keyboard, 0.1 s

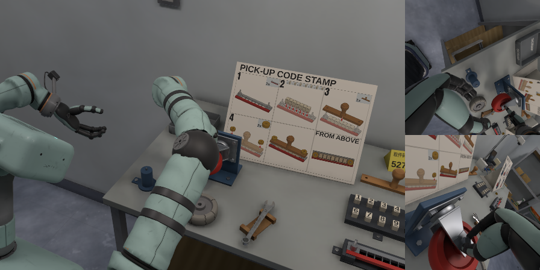R 29 698 859, 0 100 0, 96 0 -28, 3, tips 12 29 104, 13 50 105, 6 38 53. L -252 617 874, 100 0 0, 0 -100 0, 45, tips 13 -11 104, 18 -68 105, 4 -68 105. Base. Camera 1682, 2 60 80, 100 -3 0

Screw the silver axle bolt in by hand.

R> q12 z2 thumb 0 -1 0
